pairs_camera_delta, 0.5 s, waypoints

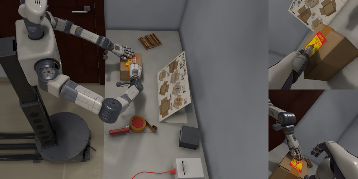R -14 -134 1710, -6 -12 99, 3 -99 -12, 60, tips 15 9 124, 24 84 126, 6 84 126, -10 40 66, -21 39 60. L -107 -237 1930, -1 34 94, -100 0 -1, 25, tips 55 -104 74, 23 -136 104, 6 -151 104, -17 -145 98, -40 -123 85. Base. Camera 1550, 7 -58 -81

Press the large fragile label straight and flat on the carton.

R: position x=+3 y=+1 z=+3 rotation rx=+0.1 ry=-0.1 rz=+0.1 grip=+2 thumb thumb_x=+0 thumb_y=-1 thumb_z=+0 index index_x=+0 index_y=+1 index_z=+0 middle middle_x=+0 middle_y=+0 middle_z=+0 ring ring_x=+0 ring_y=+0 ring_z=+0 little little_x=+0 little_y=+0 little_z=+0 | L: position x=+2 y=+56 z=-25 rotation rx=+0.3 ry=-3.1 rz=+2.0 grip=-12 thumb thumb_x=+0 thumb_y=+0 thumb_z=+0 index index_x=+5 index_y=+5 index_z=+5 middle middle_x=-2 middle_y=-2 middle_z=-2 ring ring_x=+0 ring_y=+0 ring_z=-1 little little_x=+0 little_y=+0 little_z=+0 | base forward=+0 left=+0 turn_left=+0.0
